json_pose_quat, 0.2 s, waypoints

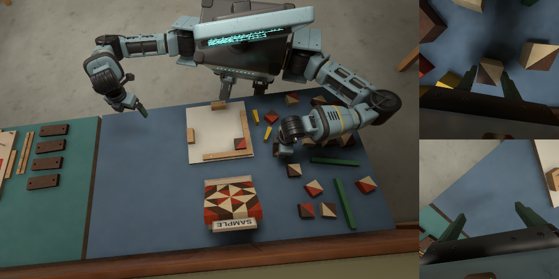R 457 -381 171, -1 0 -100, 0 100 0, 110. L 427 249 36, 0 0 -100, 98 18 0, 53. Base. Camera 795 122 937, -35 -18 -92, -27 96 -9
{"right": {"position": [0.457, -0.381, 0.171], "rotation": [0.007, 0.000, -1.000, 0.000], "gripper": 0.110}, "left": {"position": [0.427, 0.249, 0.036], "rotation": [0.003, -0.640, -0.768, -0.001], "gripper": 0.053}, "base": [0.000, 0.000, 0.000]}

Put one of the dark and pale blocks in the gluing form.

{"right": {"position": [0.457, -0.382, 0.171], "rotation": [0.000, 0.000, -1.000, 0.000]}, "left": {"position": [0.427, 0.249, 0.037], "gripper": 0.008}, "base": [0.000, 0.000, -0.001]}
